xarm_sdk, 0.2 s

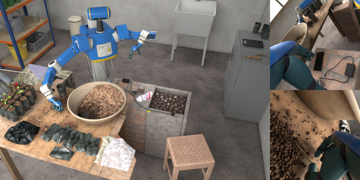R 562 -623 702, 13 -19 -97, 82 57 0, 8, tips 18 30 106, 18 64 107, 6 43 74. L 400 204 936, 0 0 -100, -17 98 0, 96, tips 15 12 123, 21 -106 124, 4 -106 125. Base. Camera 2153 -732 2137, -68 36 -63, 47 88 0
right.set_servo_cartesian([562.4, -623.3, 702.0, -179.9, 13.1, 124.9])
right.set_gripper_position(71)
right.move_thumb(17.6, 30.5, 106.1)
right.move_index(18.1, 63.6, 107.2)
right.move_middle(6.1, 43.4, 74.4)
left.set_servo_cartesian([400.0, 203.5, 936.0, 179.9, -0.1, -170.0])
left.set_gripper_position(850)
left.move_thumb(15.2, 12.0, 123.1)
left.move_index(21.2, -105.7, 124.2)
left.move_middle(4.1, -106.2, 125.3)
base.move(0.0, 0.0, 0.0)

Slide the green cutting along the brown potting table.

right.set_servo_cartesian([562.4, -623.4, 700.0, -179.9, 13.1, 124.9])
right.move_thumb(17.5, 30.6, 106.0)
right.move_index(18.1, 63.8, 107.3)
right.move_middle(6.0, 43.7, 74.7)
base.move(0.1, 0.2, 0.0)
